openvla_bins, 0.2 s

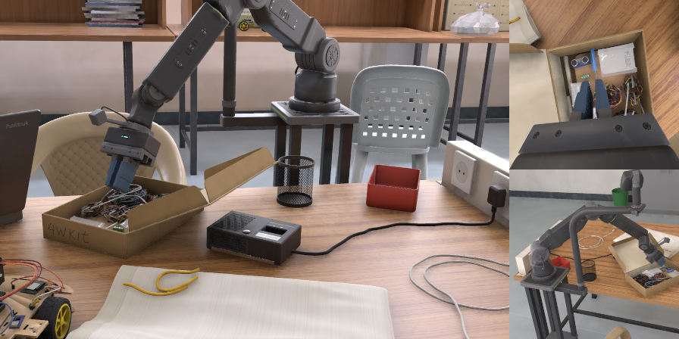R -264 27 1199, -28 93 -25, -90 -16 41, 8. Camera 1249, 3 -95 -31

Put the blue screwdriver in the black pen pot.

124 137 124 128 128 128 25
